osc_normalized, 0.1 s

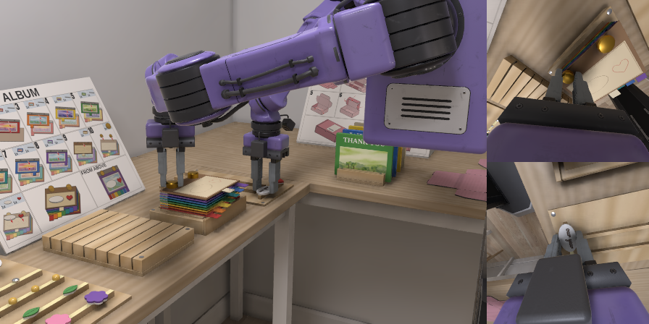R 408 -218 0, 0 0 -100, 99 -11 0, 32. L 540 -15 57, 0 0 -100, -88 -47 0, 24. Base. Camera -8 974 400, 35 -90 -26, -93 -37 1

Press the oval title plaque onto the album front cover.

[0.000, 0.000, 0.000, 0.000, 0.000, 0.000, 1.00, 0.000, 0.000, 0.000, -0.001, 0.002, -0.004, 0.70, 0.000, 0.000, 0.000]
